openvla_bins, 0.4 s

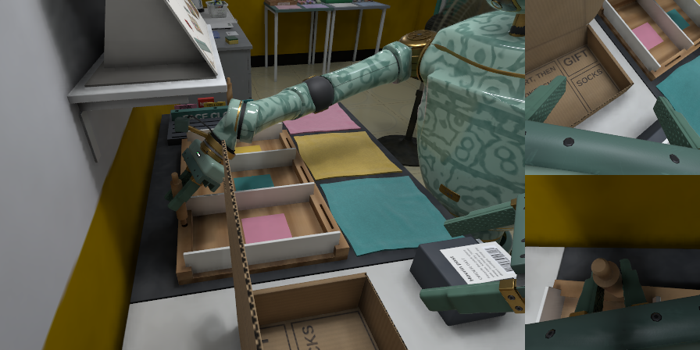R -179 50 658, -67 74 12, -43 -50 75, 21. L 203 92 357, -57 36 74, 57 -47 67, 110. Base. Camera 522, -1 -82 -57

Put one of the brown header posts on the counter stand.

128 131 130 128 128 128 1 128 128 128 128 128 128 255 128 128 128
